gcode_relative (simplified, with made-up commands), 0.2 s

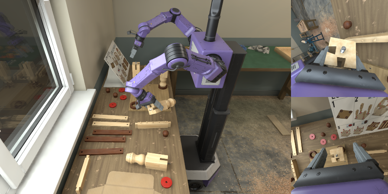R 544 -231 305, 43 0 -90, -1 -100 -1, 84. L 364 257 163, -68 1 -73, 66 -43 -62, 62. Base. Camera 411 1128 897, 2 -80 -60, -100 -2 0

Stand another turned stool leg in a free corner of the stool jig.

T2 G91 G1 X-9.9 Y-23.8 Z10.0 A8.5 B-0.6 C9.0 S42.3
